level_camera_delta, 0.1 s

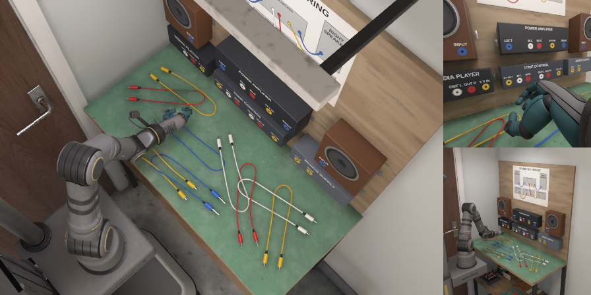R -130 1484 748, 13 56 82, 97 -23 0, 9, tips 14 23 90, 15 53 91, 5 36 62. Base. Camera 1593, 0 92 39, 100 0 0

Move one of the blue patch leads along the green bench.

R502508500500477500501t500500500i500502500m500500500 B500500500
